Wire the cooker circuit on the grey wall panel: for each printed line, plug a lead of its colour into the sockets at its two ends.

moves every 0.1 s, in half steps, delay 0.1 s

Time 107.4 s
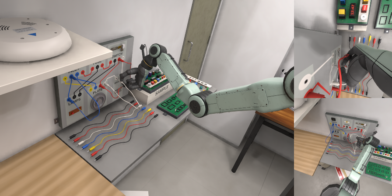C534 R486657510411540477534591526000t523541629i525566631m508553580r486550571e578632445

R494500506
R498498506
R501496509
R502496507
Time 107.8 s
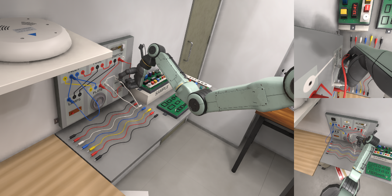C534 R484657511411540477534591526000t522541629i525566631m508553580r486550571e577630446

hold
hold
R497500501t500505498i500495497r500500501
Rm500500499r500500499
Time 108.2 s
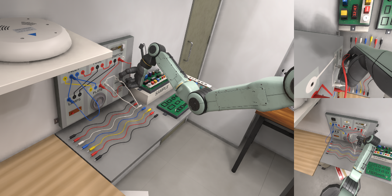C534 R485657512411540478534591526000t522541629i525566631m508553580r486550571e577630447

R497500501m500500497
Rt501506498r500501498
R497500503i501494497m500501497r500501498
Rt501507497i501493496
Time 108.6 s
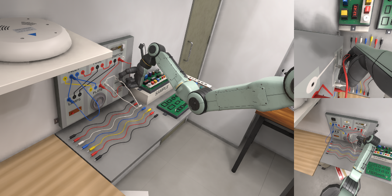C534 R484657512411540478534591526000t521541629i525566631m508553578r486551569e577629447

R495500503t502508497i502492496
R494500505t502509496i502491495r500500499
R494500506t502510496i502490495
R494502505t502511495i502489494
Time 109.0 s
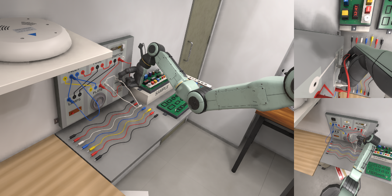C534 R484657513411540478534591526000t522542629i525566631m508554576r486551568e576629447

Rm500500499
hold
hold
R497500503
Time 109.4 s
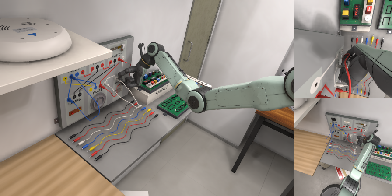C534 R483657513411540478534591526000t521542629i527566632m508554575r486551568e576628447

Rt503517491i501484489m500499501r500500501
R494500505t504525486i503477483
R492502506t505525485i504476482m500500501
R492502506t505526485r500500499
R491502508i505475482m500501499
R489504507
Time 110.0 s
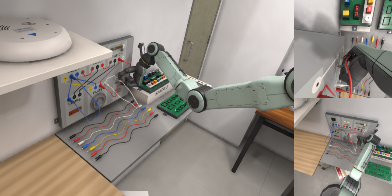C534 R483657513411539478534591526000t520543629i524566632m508554577r486551568e575628448

R489504509
R488504511
R486504510
R489504509
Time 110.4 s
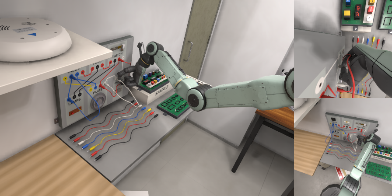C534 R482657514411539478534591526000t519543629i525566632m508554576r486551567e575626449

R486504510
R484504512
R484504512
R489504507
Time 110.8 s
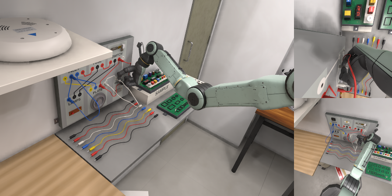C534 R482657514411540477534591526000t519543628i525566632m508554576r486551567e574625449

R497504503
R497504501
hold
hold
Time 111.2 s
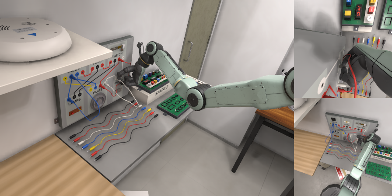C534 R482657514411539478534591526000t518543628i525566633m508554576r486551567e575626449

R499504502
R503502503t506518490i504482487m500499503r500499503
R517496507t505505496i501498494m500498509r500497507
R536486511t504495500i499509497m500499508r500499509
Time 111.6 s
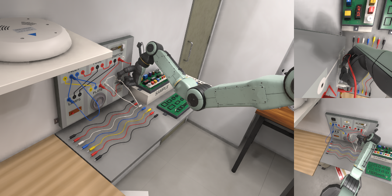C534 R482657514411539478534591526000t519543628i525566633m508554576r487551568e575626449

R570472518t503493500i499511498m499500509r500499507
R595462519501500503500m499500506r500499506
R595466505507498504500i500503501m500499504
R590474488515494505500t500499500m500500502r500500502
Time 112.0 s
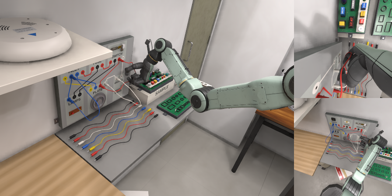C534 R495651518411539478533591526009t523537628i524576630m508553588r487549578e581630450

R578484472522492505500
R568494458526492504500
R564500451530492505500
R563500446534490506500
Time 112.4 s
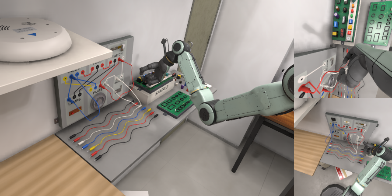C534 R513647513410539481529586542009t523536629i524576631m508552590r487548580e593642442

R569500442538490506500
R572502437541490504500
R562508423544484501500
R543516411545476497500
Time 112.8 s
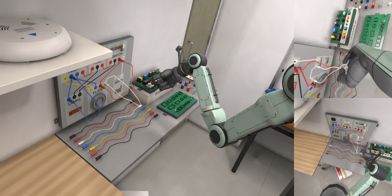C534 R528647501410540486522572566009t523536629i524576631m508553590r487548580e605656424

R506526408542468492500
R461534412533460489500
R432542418525456487500
R422544423523456486500
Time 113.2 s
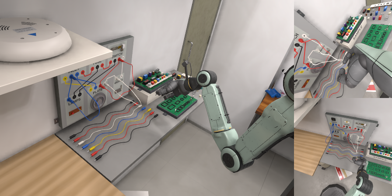C534 R530652481416549479506547588009t523536629i524576631m508553590r487548580e613663404

R422542423523458488500
R424540422523458488500
R425540420524456489500
R422542421524456491500
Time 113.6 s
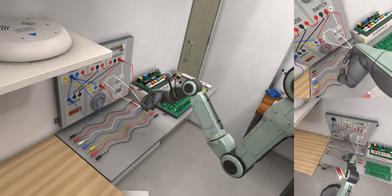C534 R514663463431563464479530593009t523536629i524576631m508553590r487548580e611664399

R420542420524456491500
R420540420526456491500
R423540419525456493500
R423540419527456494500
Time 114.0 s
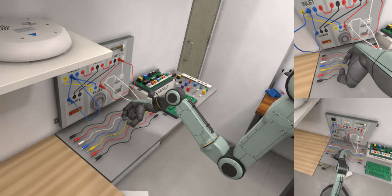C534 R498672444450575457450515585009t523536629i524576631m508553590r487548580e607663397

R424542422527458494500
R427544425525460495500
R447548443518470497500
R475552473509486499500
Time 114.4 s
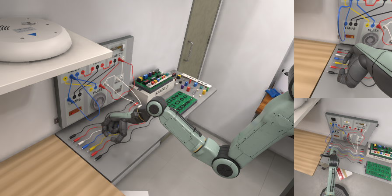C534 R482682427468586460425502566009t523536629i524576631m508553590r487548580e599662397

R494544494
R502528501499500502500
R502514501
hold
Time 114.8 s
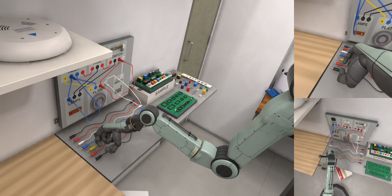C534 R479692423471587461421500561009t523536629i524576631m508553590r487548580e599662396

hold
hold
hold
R493512487506500508500
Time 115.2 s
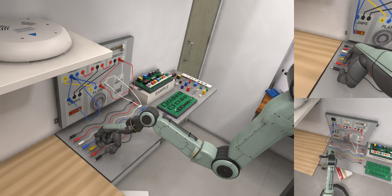C534 R479692423470587461421500561009t523536629i524576631m508553590r487548580e599662396

R489526476512502514500
R491532474512502514500
R493528481509500511500
R502522486503500505500
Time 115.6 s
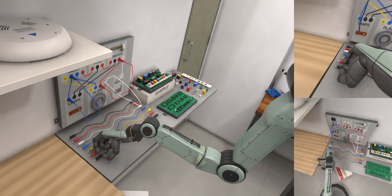C534 R477698419462587468421488561009t523536629i524576631m508553590r487548580e604663392

R510512488497500497500
R514506490494500494500
R514504490494500492500
R511504491492500491500
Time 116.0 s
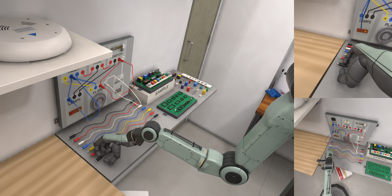C534 R479700416464587466421491561009t523536629i524576631m508553590r487548580e606664391

R508504494492500491500i499500500
R506504495494500492500
R503502497495500494500
Rt499500501
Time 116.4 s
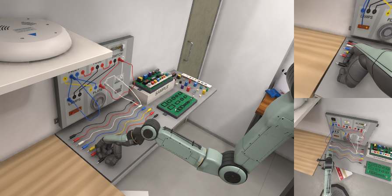C534 R481701415469587462421499562009t523537628i523577631m508553590r487548580e605664392

hold
R501502498
hold
R500502500
Rt499501500i500497500
R497502503t500503500i501495500
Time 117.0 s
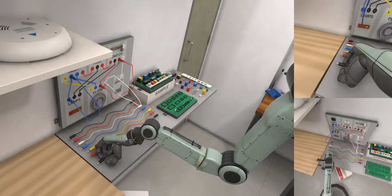C534 R481701415470587461421500561008t523537628i523577631m508553590r487548580e605664392

R494502505i501495500
Rt500503500i501495500
Ri500495500
Rt499502500i500495500
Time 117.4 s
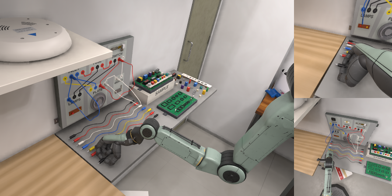C534 R480701415470587461421500561003t523540628i524571631m508553590r487548580e604663392

Rt499503500i500495500
Rt499499500i500499499
Rt500502499i501497498m500500499r500500498
R500492500t500504498i501495497m500500496r500500496
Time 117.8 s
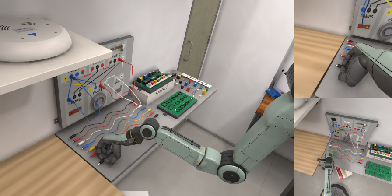C534 R480701415470587462421500561000t523541629i524567631m508552590r487548580e604663392

R501462503499502502500t500505498i501495497
R505426506498506506500i501496498m500500496r500500496
R513398512494514513500t500504499i500497499m500500496r500500497
R519382519490520520500t501504499m500500496r500500497
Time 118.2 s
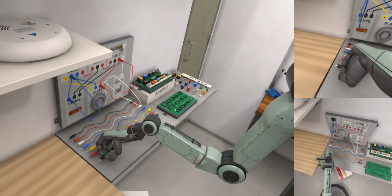C534 R481693416467586462423499563000t522541628i525566630m508553585r487549576e604664392

R523376522488522524500t501505498i500496498m500500496r500501497
R522374524488522526500i501495498m500500496r500501497
R520374523486520525500t501506497m500500496r500501497
R520376523486520525500m500500497r500501497
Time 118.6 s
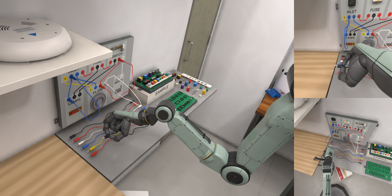C534 R484665420447576462435492576000t522542628i525566631m508553580r487549571e608664391

R521376521485518527500t501507497i501494497m500501497
R521374521481514528500r500501498
R518376522479508527500
R518378522476504528500
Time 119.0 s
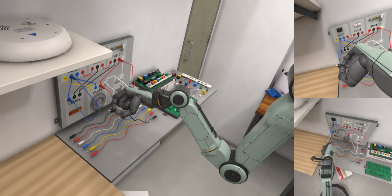C534 R488636425428558462448491585000t522542628i525566631m508554576r487551568e606664393

R516378522475500528500t501506498r500501499
R516378522477498526500
R518376522480496525500
R518376522480494525500
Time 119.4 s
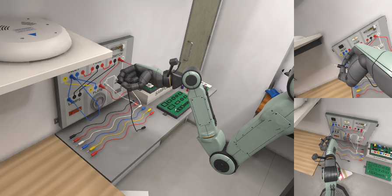C534 R491607430418535454450497587000t523542629i525566631m508554576r486552567e598661402

R517378524482494524500
R523406532480498517500
R536486547469510499500
R545562558461522485500
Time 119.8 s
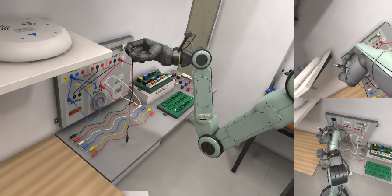C534 R496581436416514448448502585000t523542629i525566631m508554576r487552567e589654415

R545598558462526480500
R540610552463528478500
R528616544462528475500
R510618528462526475500
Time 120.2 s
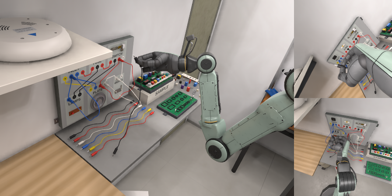C534 R505600449409513460467534588000t523542629i525566631m508554576r487552567e599659411

R478612491459520477500
R452606460459514477500
R438600443464512476500
R433596441468512475500
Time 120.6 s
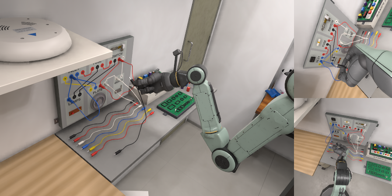C534 R501625449407519470489564576000t523542629i525566631m508554576r487552567e603662403

R428594448468514475500
R422586461470516474500
R416566488473516473500
R410550514474516475500
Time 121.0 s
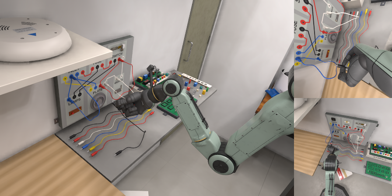C534 R485646437408530475510581558000t523542629i525566631m508554576r487552567e595661400

R413534531476516478500
R418522541479516479500
R422512547485514483500
R428506549489510488500
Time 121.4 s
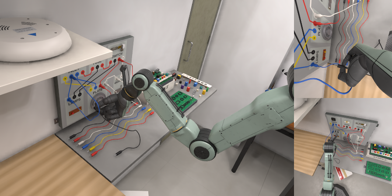C534 R465656443412542479531586540000t523542629i525566631m508554576r487552567e575650407

R434502550494506494500
R443500549497504497500
R453498542
R470496528
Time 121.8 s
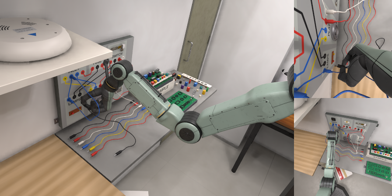C534 R450657453414547481539586533000t523542629i525566631m508554576r487552567e560638415

R487496515
R496498507
Rt500504498i501495498
Rt500503499i501497499m500500502r500499502
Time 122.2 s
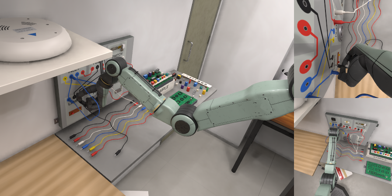C534 R445657456414547481539586533000t523542629i525566631m508554576r487552567e557634417

Rm500500503r500499503
Rm500499503r500499503
Rm500499503r500499502
hold
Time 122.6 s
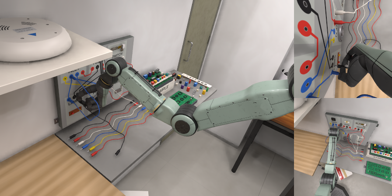C534 R445657457413547482539586533000t522542629i525566631m508553578r487551570e557634417

R500500500
R495502503
R491502503
R492500504
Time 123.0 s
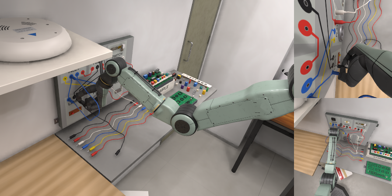C534 R445658457413546482539586533000t522542629i525566631m508553580r487550571e557633417

R496498505
R500494508
R500494508
R500496506
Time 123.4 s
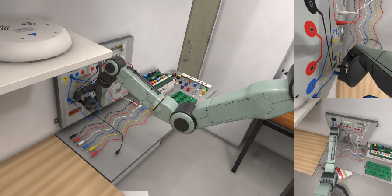C534 R444657458413547482539586533000t522542629i525566631m508553580r487550571e556632418

hold
hold
R500500500
hold
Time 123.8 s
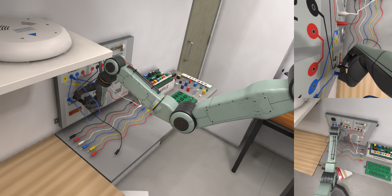C534 R444657459413546482539586533000t522542629i525566631m508553580r487550571e556632418

Rt501504498i501495497r500500501
R497500501t501505498m500501499r500501499
Rm500501497r500501498
Rt501506498i500494497
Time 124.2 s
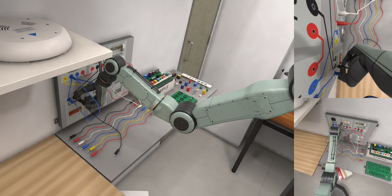C534 R444657459413546482539586533000t522542629i525566631m508553580r487551570e556632418

R497500503t501507497i501493496m500500497r500501498
hold
R497500503
R496500505t501508497i501492496
